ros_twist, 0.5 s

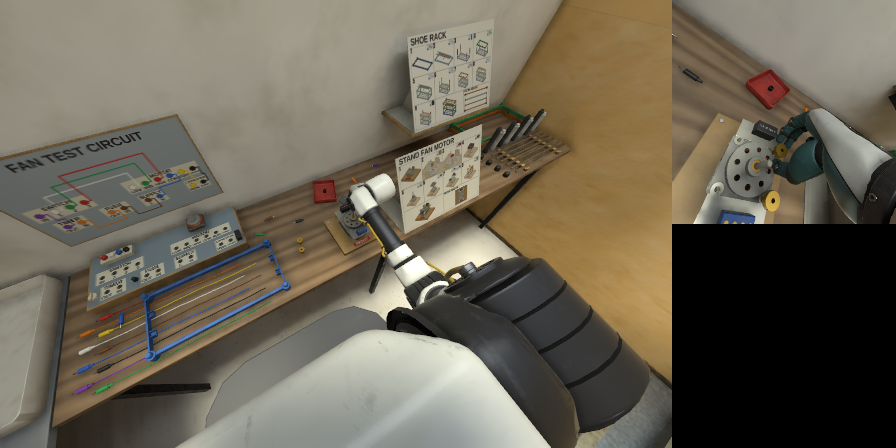R 488 -367 893, -1 -1 -100, 99 -17 -1, 24, tips 15 27 124, 24 67 125, 6 66 125, -10 41 65, -21 39 58. Base. Head -29 55. Camera 53 -38 1553, 50 -28 -82, -49 -87 0

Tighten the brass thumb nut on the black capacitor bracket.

twist: {linear: {x: 0.001, y: -0.001, z: 0.000}, angular: {x: 0.00, y: 0.00, z: -0.05}}
gripper: {position: 0.016}
thumb: {thumb_x: 0.000, thumb_y: 0.007, thumb_z: 0.000}
index: {index_x: 0.000, index_y: -0.008, index_z: 0.000}
middle: {middle_x: -0.001, middle_y: -0.007, middle_z: 0.000}
ring: {ring_x: 0.000, ring_y: 0.000, ring_z: 0.002}
little: {little_x: 0.000, little_y: 0.000, little_z: 0.000}
cmd_vel: {linear: {x: 0.000, y: 0.000}, angular: {z: 0.000}}
head: {pan: 0.00, tilt: 0.00}
